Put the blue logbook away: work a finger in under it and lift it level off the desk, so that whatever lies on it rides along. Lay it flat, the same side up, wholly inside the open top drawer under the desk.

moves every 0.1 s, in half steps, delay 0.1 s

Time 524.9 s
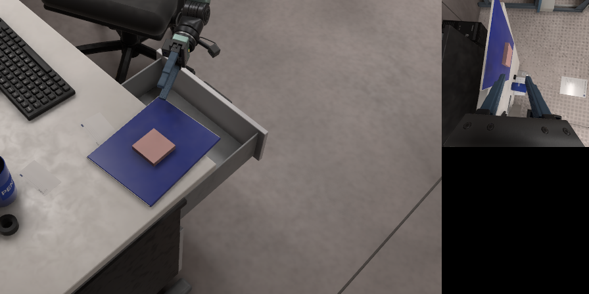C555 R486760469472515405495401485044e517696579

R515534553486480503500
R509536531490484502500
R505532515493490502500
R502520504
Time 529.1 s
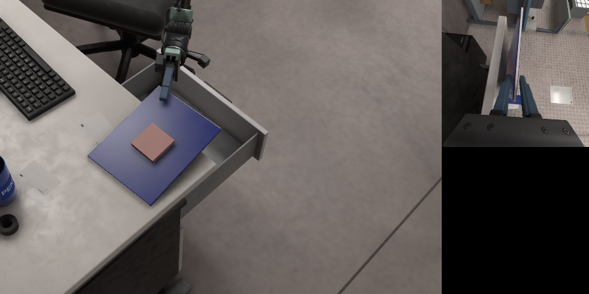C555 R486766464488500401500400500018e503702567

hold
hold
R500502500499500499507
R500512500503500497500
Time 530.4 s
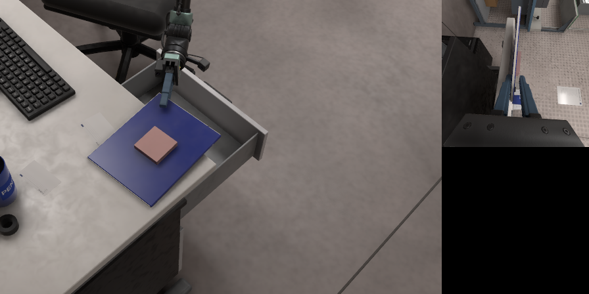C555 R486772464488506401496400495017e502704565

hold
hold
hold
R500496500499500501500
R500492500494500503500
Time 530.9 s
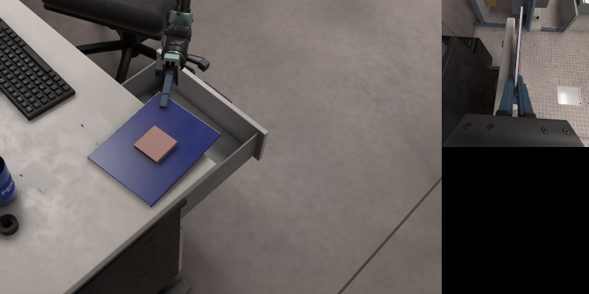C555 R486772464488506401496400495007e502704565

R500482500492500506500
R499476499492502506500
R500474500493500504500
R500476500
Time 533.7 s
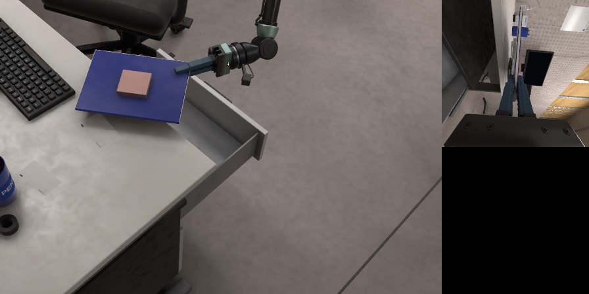C555 R493766490408501461499400501007e556704559

R512498534500534503500
R512500534500534503500
R514498535499534501500
R515498536499534501500
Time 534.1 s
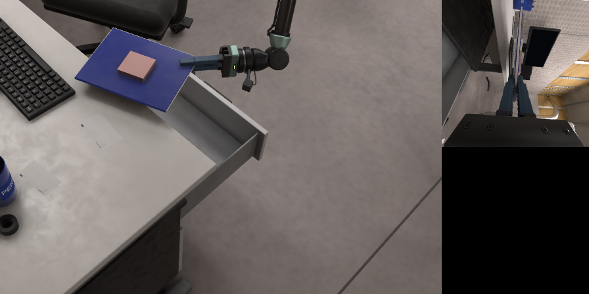C555 R495766498401500487500400501007e564704550

R515500534501534501500
R513500529501530501500
R512498525499526501500
R508498518499518501500
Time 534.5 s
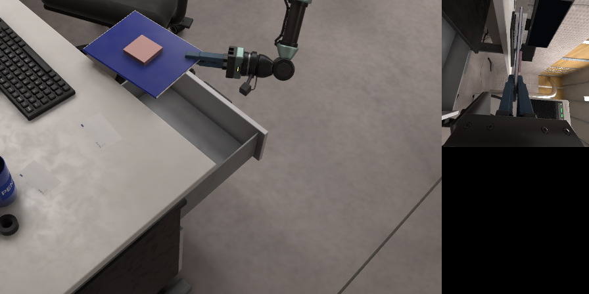C555 R499766505401501512499400501007e569704541

R503498511500510503500
R502498507502504504500
R501498501503502503500
hold
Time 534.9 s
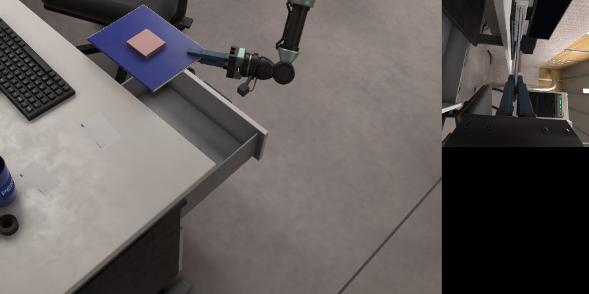C555 R500766507402500520500400501007e570705538

hold
R499500499
R499506499500500503500e494508500
R500516500e496520502
R500528500e499532504
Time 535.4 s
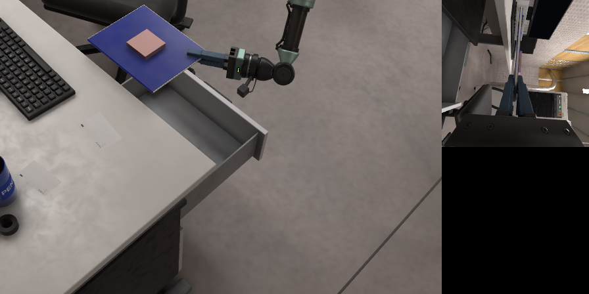C555 R500767507402500520500400500007e570705537

R500538500e499542501
R500548500e496546496
R500554500e493548493
R499550501e494548494
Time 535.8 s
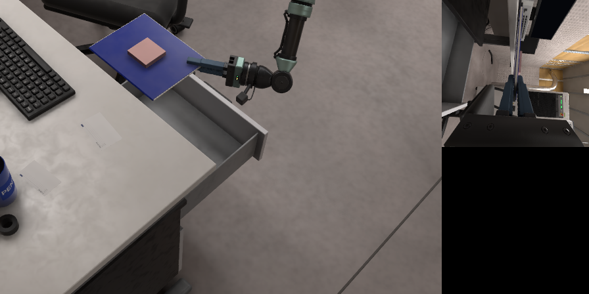C555 R500776507402500520500400500007e569714537

R500542500e497544500
R500538500e499542501
R500540500e500542500
R500542500e500544500
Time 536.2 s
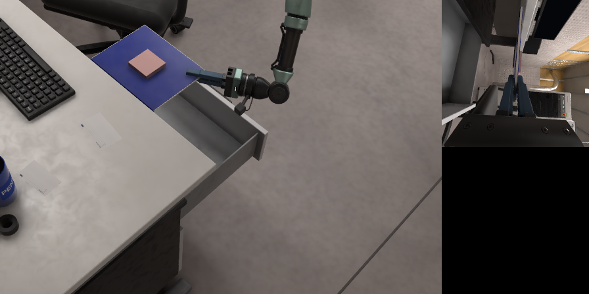C555 R500786507402500520500400500007e568724537

R500544500e499544499
R500542500e497544500
R500540500e499542501
R500540500e499542501
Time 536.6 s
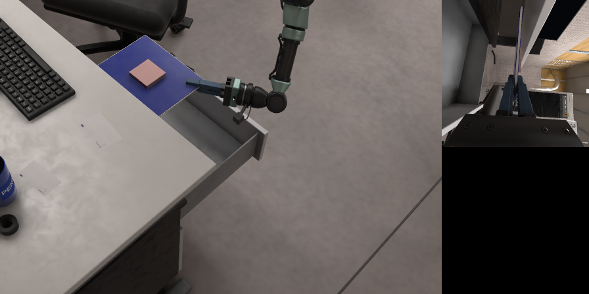C555 R500796507402500520500400500007e568734537

R500540500e500542500
R500534500e503538506
R500522500e506530508
hold
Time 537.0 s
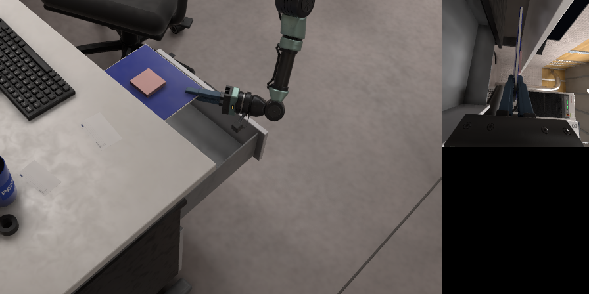C555 R500805507402500520500400500007e569743537

hold
R500500500
hold
hold
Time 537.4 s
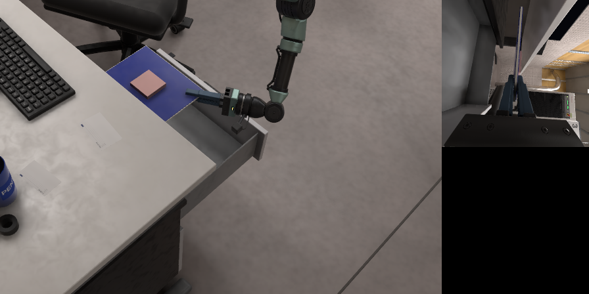C555 R500806507402500520500400500007e570745538

R500512500500500503505
R499526499
R499544499
R498558496500500500500
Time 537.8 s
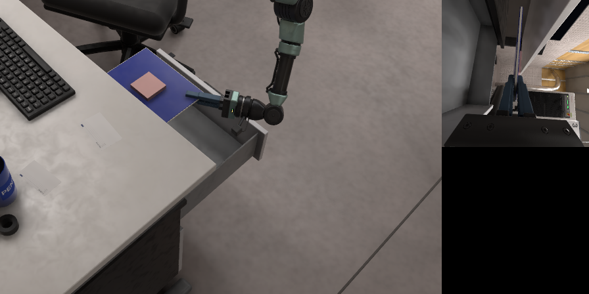C555 R500809507402500520500400500007e568747536

R491562492500500497500
R483558486498500493500
R477552481498500490500
R474546478498500487500
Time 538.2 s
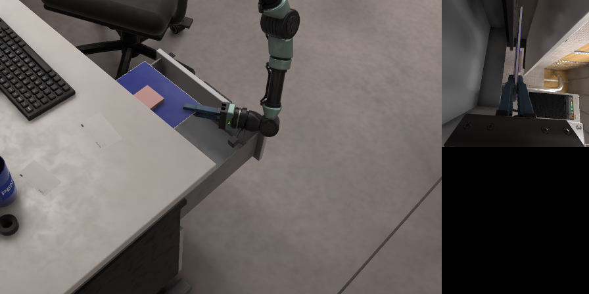C555 R498822505402503520497400501007e559753526

R476542482498500487500
R478538485497500489500
R484534490497500489500
R487532496498500487500
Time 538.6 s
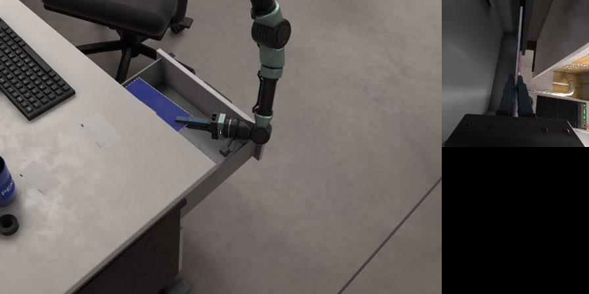C555 R493832501403514520487401503007e553755520

R490530499498500487500
R492526500497500489500
R494524500497500492500
R497524500498500493500
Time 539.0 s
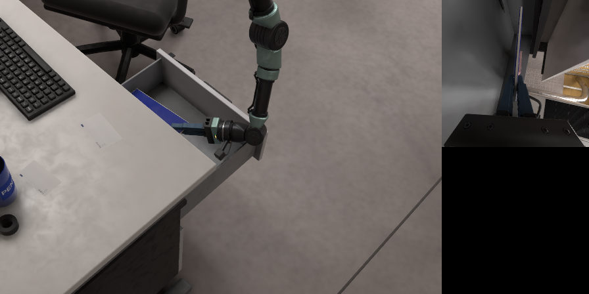C555 R490839500405525520476403505007e552755520

R500522500498500490500
R503522500497500486500
R508524500497500480500
R510528498497500475505
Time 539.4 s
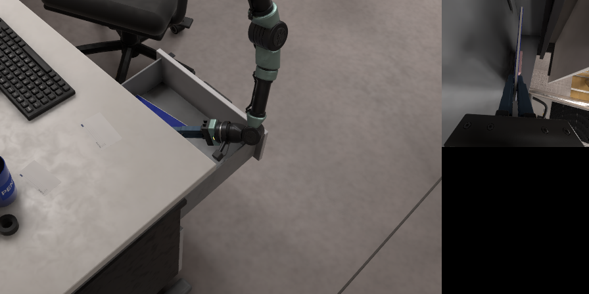C555 R490844500407531519470405507008e552756520

R513530498495500473505e529488528
R514532497495500470505e529486525
R515532495494500469505
R515530495494500469505
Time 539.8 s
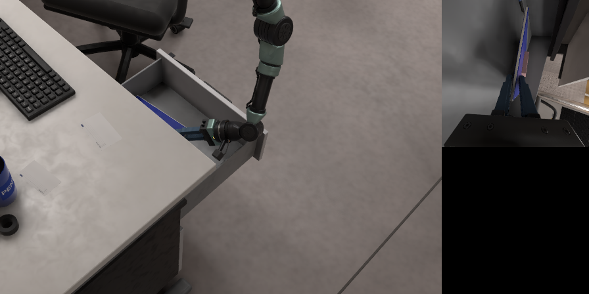C555 R492848500412544518457410509016e556754524

R515530495495500470505
R514528497496500472505
R514526497496498472505
R511522497495498476505
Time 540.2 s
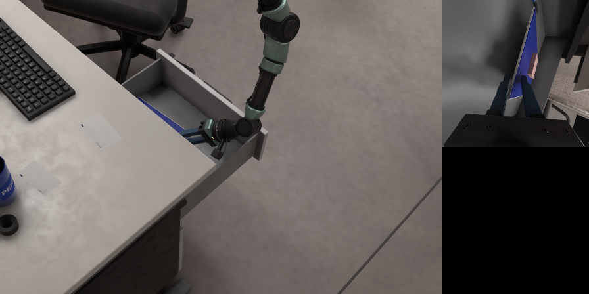C555 R494853499419556517446417512025e560752525

R508518497497500480505
R507512498498500484505
R504508498498498490505
hold
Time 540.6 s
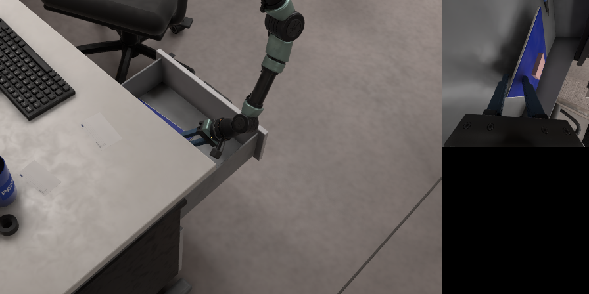C555 R495856499426565516436424514031e563751525

R501504499500500494505
hold
hold
R500504500500498494513
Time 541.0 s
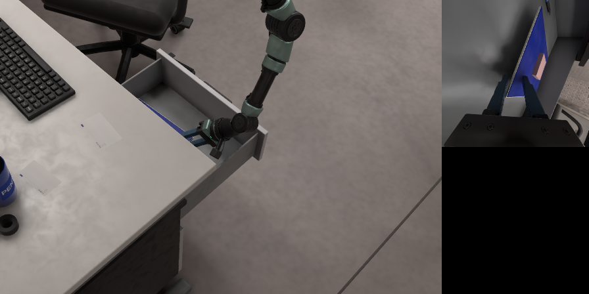C555 R496856499427566515435425514031e563751525

hold
hold
hold
R500500500499502499500
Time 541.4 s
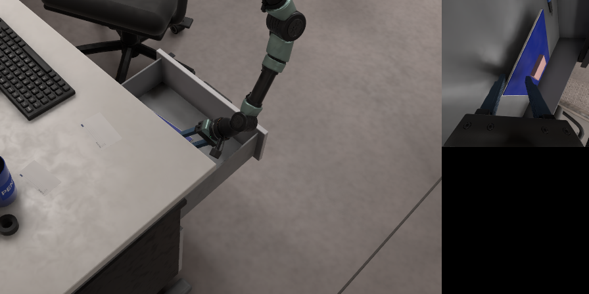C555 R496857499428568515434426513044e563750525

R510500498498502496500
R520500497498500493500
R531502494498498487500
R538500492498500484500
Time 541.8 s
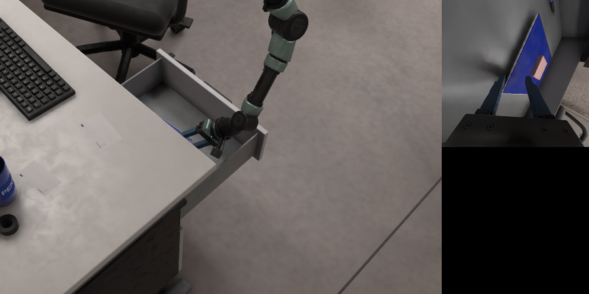C555 R498857498430570514431429514044e565749524

R534482494498500487500
R523462497498500493500
R510448498
R501436499500500503536e541464509
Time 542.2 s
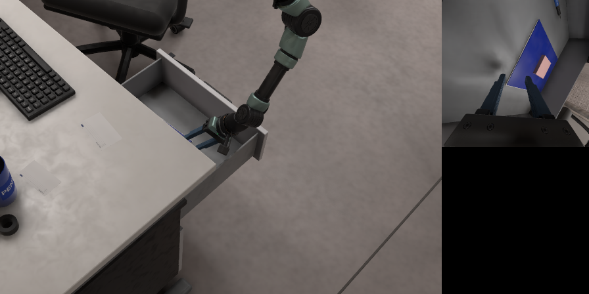C555 R505853497437576513425436515044e573743523

R493424502502500507500e537462516
R487416505503500514500
R483410503505500518500
R483410503505500518500
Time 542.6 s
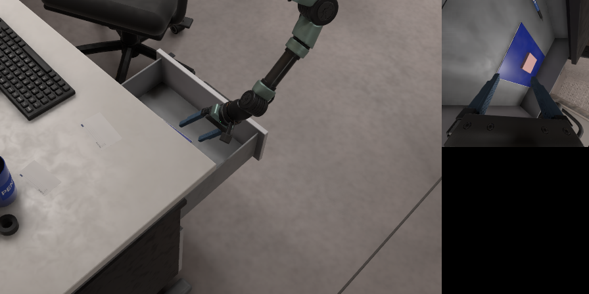C555 R504837497433573514428432515077e582735526

R484426502502500516500
R487448502502500513500
R493474502
R497492500
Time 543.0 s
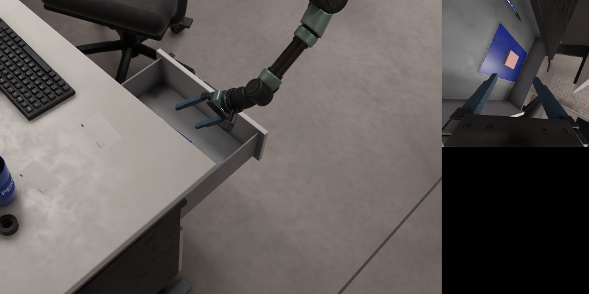C555 R501821498426565515436424513080e587729529

hold
hold
hold
hold
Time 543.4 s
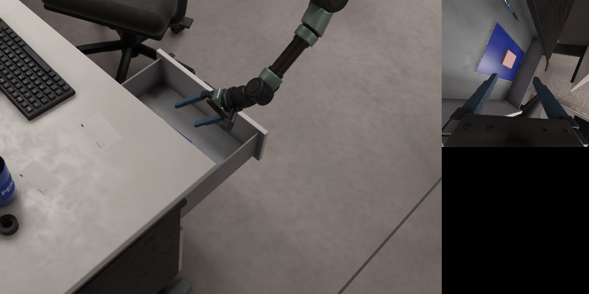C555 R500820498425564515437424513080e587728529

hold
hold
hold
hold
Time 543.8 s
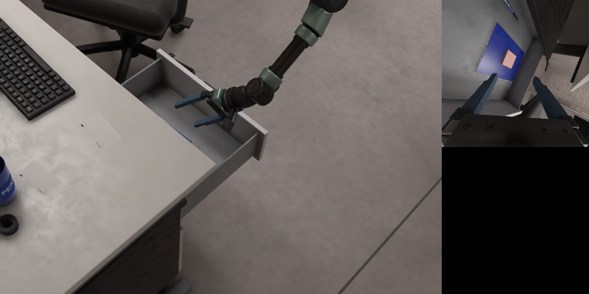C555 R500820498425564515437424513080e587729529

done
